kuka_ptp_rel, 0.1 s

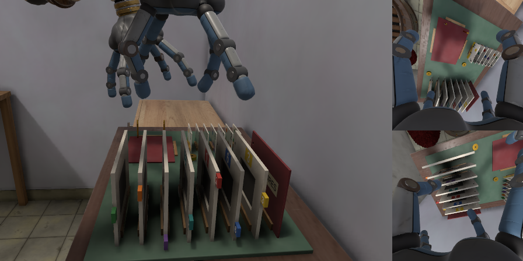R joints 40 31 -68 95 30 -106 3, 648 -160 1129, 0 0 -100, 86 51 0, 97, tips 0 -65 179, 146 0 158, 0 51 179, -146 0 157. L joints 59 30 -101 106 19 -88 -66, 592 108 1068, 26 0 -97, 40 91 11, 195, tips 0 118 174, 117 0 174, 0 -117 175, -117 0 175. Torso joints 732. Base. Camera 613 -627 1217, 13 93 -34, 99 -12 5

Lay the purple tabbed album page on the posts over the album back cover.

R: PTP_REL {A1 -0.18, A2 -0.93, A3 0.88, A4 0.34, A5 -1.07, A6 -0.55, A7 3.61}
R: GRIP(74.5)
R: SET_thumb({thumb_x 0.0, thumb_y 3.9, thumb_z 0.0})
R: SET_middle({middle_x 0.0, middle_y -4.2, middle_z 0.0})
